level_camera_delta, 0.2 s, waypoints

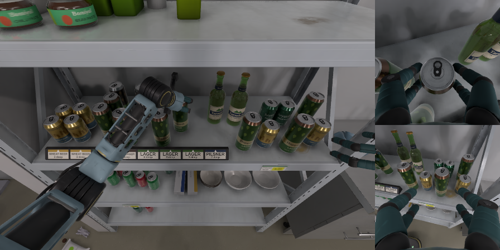R 424 335 261, -18 53 83, 98 1 21, 76, tips 19 -46 131, 19 46 131, -19 46 131, -19 -46 131. L -33 410 525, 24 70 67, 94 0 -34, 54, tips 19 35 131, 19 -35 131, -19 -36 131, -19 36 131. Base. Head 0 45. Camera 556, 0 71 70, 100 0 0

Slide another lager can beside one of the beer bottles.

R500500500500500500501t500500500i500500500m500500500r500500500 L500497500499500500485t500484497i500524494m500525494r500474494 B500500500 E500500
